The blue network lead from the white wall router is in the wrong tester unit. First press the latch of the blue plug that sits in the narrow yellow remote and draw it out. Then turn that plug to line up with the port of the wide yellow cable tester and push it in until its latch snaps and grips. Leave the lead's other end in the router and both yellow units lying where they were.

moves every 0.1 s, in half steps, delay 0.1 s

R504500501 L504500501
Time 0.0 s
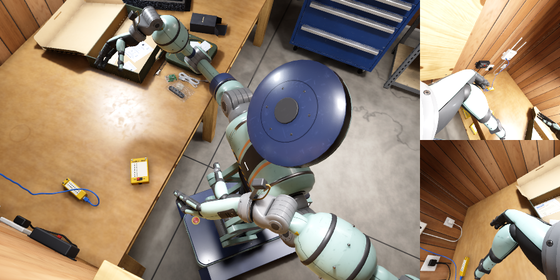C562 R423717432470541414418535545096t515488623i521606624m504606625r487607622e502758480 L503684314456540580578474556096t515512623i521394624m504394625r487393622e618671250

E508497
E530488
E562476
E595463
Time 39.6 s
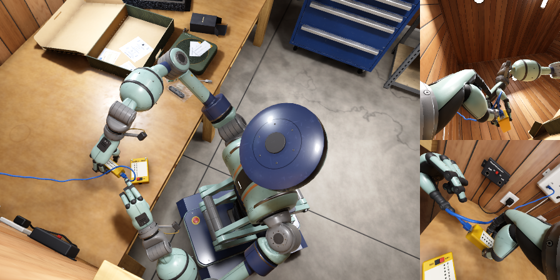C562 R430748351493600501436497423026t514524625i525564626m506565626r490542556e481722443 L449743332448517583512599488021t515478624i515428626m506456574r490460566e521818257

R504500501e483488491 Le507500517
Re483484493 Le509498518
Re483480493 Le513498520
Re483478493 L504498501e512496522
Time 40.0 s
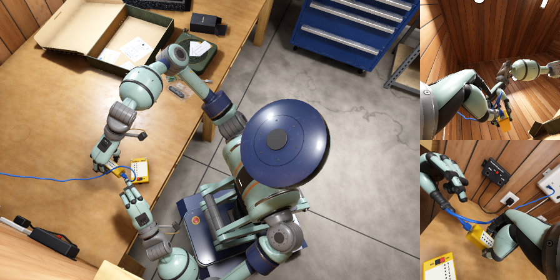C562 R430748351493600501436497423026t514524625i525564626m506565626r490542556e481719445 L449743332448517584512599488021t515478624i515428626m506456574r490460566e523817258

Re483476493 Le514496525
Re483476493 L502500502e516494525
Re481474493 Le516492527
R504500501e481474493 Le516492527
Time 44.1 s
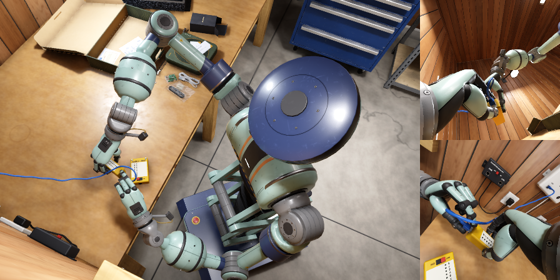C562 R430748351493600501436496423026t514524625i525564626m506565626r490542556e474687449 L443748341447517583512598488016t515475625i516432626m506456574r490460566e541798279

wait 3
L504496501t500495500i500504500
Lt500493500i500505500
L504498501t500493500i500505500
L504498501t500494500i500506500
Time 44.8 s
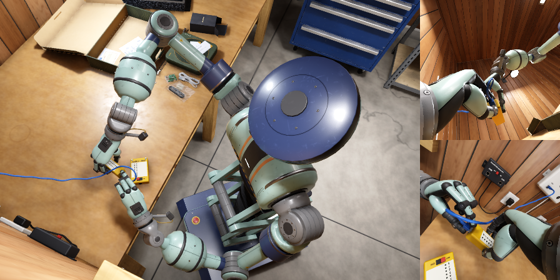C562 R430748351493600501436496423026t514524625i525564626m506565626r490542556e474687449 L443748341447517583512598488010t515471625i516435626m506456574r490460566e541798279

Lt500495500i500505500
Lt499495500i500506500
Lt500499500i501506500
Lt500494498i501506498
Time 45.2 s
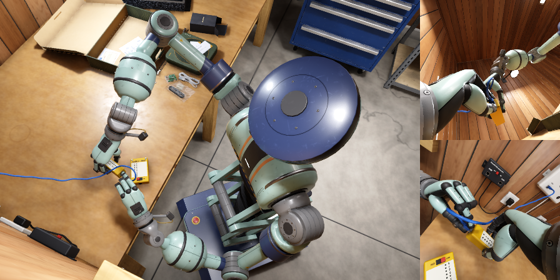C562 R430748351493600501436496423026t514524625i525564626m506565626r490542556e474687449 L443748341447517583512598488002t515466625i516441626m506456574r490460566e541798279

Lt502483494i503515494m500500498r500500498
Lt503472488i504523488m500500497r500500497
Lt503470486i505526486m500500497r500500497
Li504527486m500500497r500500497
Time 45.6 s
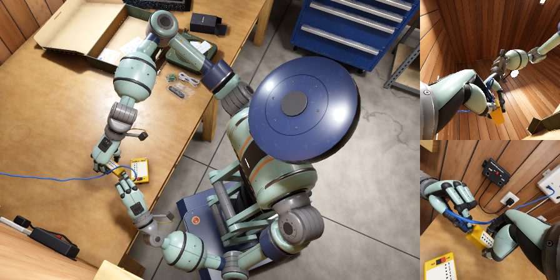C562 R430748351493600501436496423026t514524625i525564626m506565626r490542556e474687449 L443748341447517583513598488000t516463624i517444625m506456573r490460564e541798279

Lt503473487m500500497r500500497
Li505527486m500500497r500500497
L504496501t503473488m500500497r500500497
L506496499
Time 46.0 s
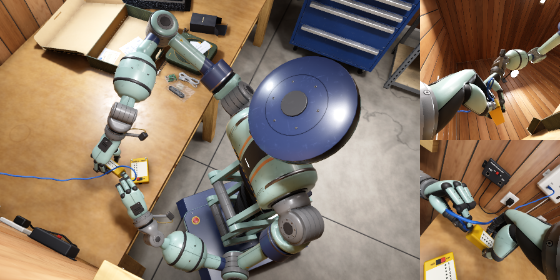C562 R430748351493600501436496423026t514524625i525564626m506565626r490542556e474687449 L443748341447517583513598488000t516462624i517444625m506456569r490460561e541798278

L509494495m500500497r500499497
L513492492
L513486492
R499500504 L513482494m500499497r500499499
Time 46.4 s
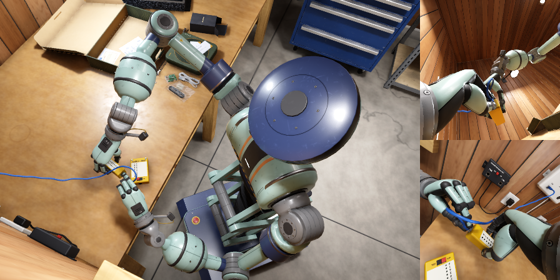C562 R430748351493600501436496423026t515524625i525564626m506565626r490542556e474687449 L444748341447517583513598487000t516462624i516444625m506456566r490459558e542798277

L515482492
L518488489
hold
hold
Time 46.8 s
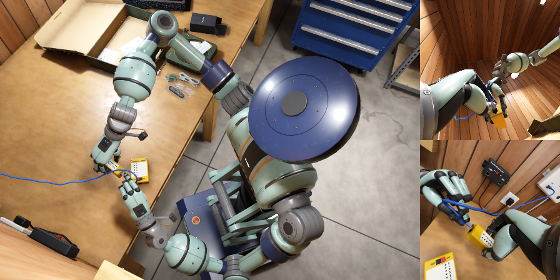C562 R430748351493600501436497423026t515524625i525564626m506565626r490542556e474687449 L446745339447517583513598488000t515462624i516444625m506455563r490458556e543797275

hold
hold
hold
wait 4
R495502505 L507496497
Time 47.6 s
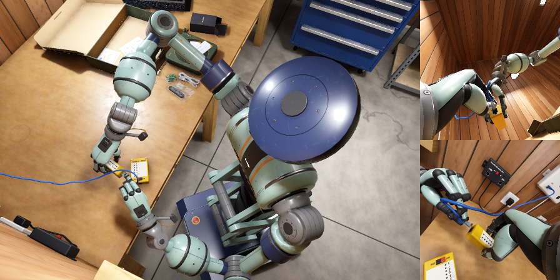C562 R430748351493600501436496423026t515524625i525564626m506565626r490542556e474687449 L447745339447517583512598488000t515462624i516444625m506455563r490458556e543798275

R483508507502498502500 L511496494
R459520501503498505500 L512496490502502498500
R441532492507498507500 L513494486507504495500
R426544481509496508500 L511494482512506490500
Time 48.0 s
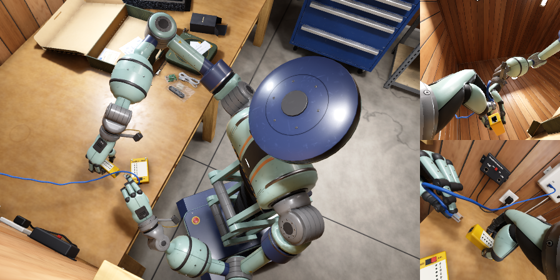C562 R423751351491600503437496423026t515524625i525564626m506565626r490542556e472689448 L448745337448517584513598489000t515462624i516444625m507455563r490458556e544798274

R420550472511496510500e453518417 L507496481514506486500e497498495
R418550468510496512500e454522409 L501496482519508483500e494498501
R420548468510496514500e455530407 L497496483521512481500
R424550471510496512500 L494498485524512480500
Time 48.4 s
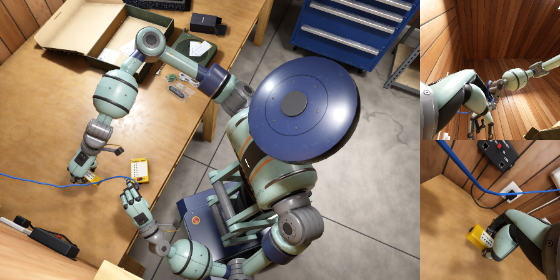C562 R405761345484598510439498420026t515524625i525564626m506565626r490542556e465691435 L449744333454511588524597500000t515462624i516444625m507455563r490458556e546798272

R431550474508496512500 L496500487524510480500
R451550480507498509500 L496500487521510481500
R474546487 L498498489516508487500
R491542494 L499496494510506489500
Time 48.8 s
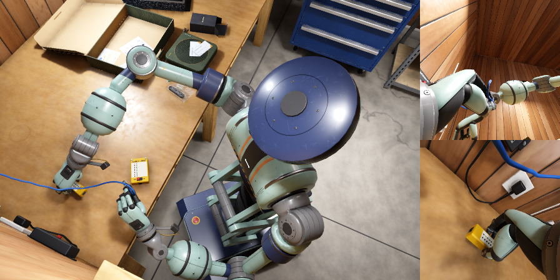C562 R391773340478596516441500419026t515524625i525564626m506565626r490542556e459698422 L448744330463502593538592513000t515462624i516444625m507455563r490458556e546799274

R502536500500500502500 L502496498507504493500
R506526503 L502498498
R506516501t503526492i497486496m500487495
R506508501t501509499i499495499m500496499
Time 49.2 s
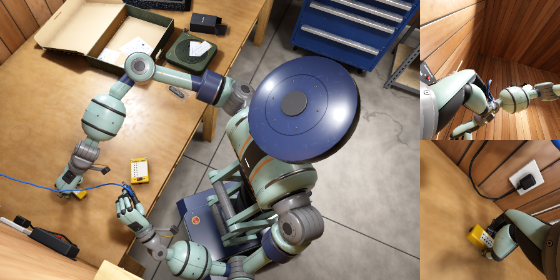C562 R390779340477596516441499419026t515523625i525564626m506564626r490542556e457702419 L448744329465500594542589516000t515462624i516444625m507455563r490458556e546799275

Rt501500500i500501500m500501500
Rt500500499
Rt500500499i500502500m500502500
Ri500501500
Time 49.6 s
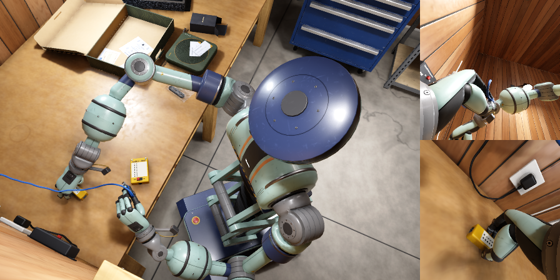C562 R390780340477596515441499419030t514521625i525566626m506566626r490542556e457702419 L448744329465500594542589516000t515462624i516444625m507455563r490458556e546799275

R506500503t500498500i500503500m500503500
Rt501496500i500509500m500506500r500499503
Rt501494500i500512499m500509500r500499505
Rt501493500i499516498m500510499r500498506 Lt505473488r500499499
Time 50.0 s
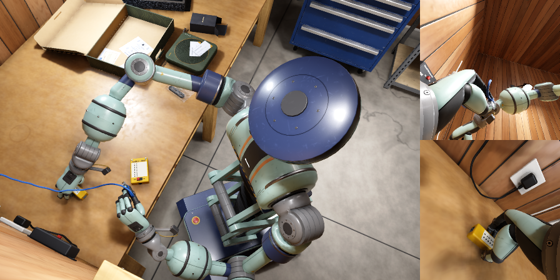C562 R390780340477596516441499419034t514519624i525569626m506569626r490542557e457703419 L448744329465500594542589516000t515462624i516444625m507455563r490458556e546799275

Ri499514498m500508499r500499506
Rt500498500i499504500r500499505
Ri500498501
hold
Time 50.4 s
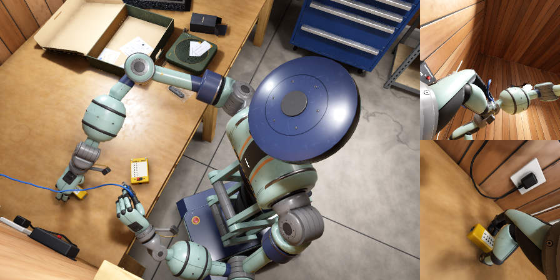C562 R390780340477596516441499419054t515513624i523584624m506580625r490540565e457703419 L448744329465500594542589516000t516462624i516444625m507455563r490457555e546799275

hold
Ri500499500
Ri500499500
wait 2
R504492501
R504482501t500498500i500502500m500502500
